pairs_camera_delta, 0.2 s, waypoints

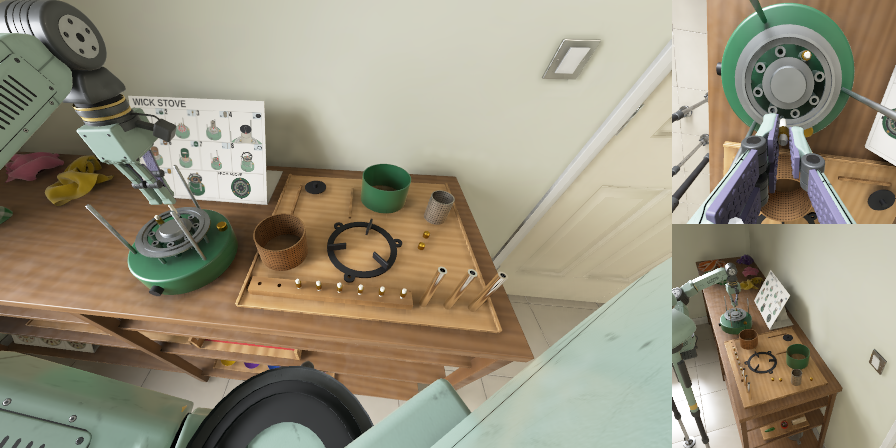R -346 -61 469, 1 70 72, -4 -72 70, 10. Base. Head -28 46. Camera 506, 0 -69 -72

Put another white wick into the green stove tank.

position x=-56 y=+14 z=+7 rotation rx=+0.0 ry=-1.1 rz=-0.3 grip=-4 | base forward=+0 left=+0 turn_left=+0.0
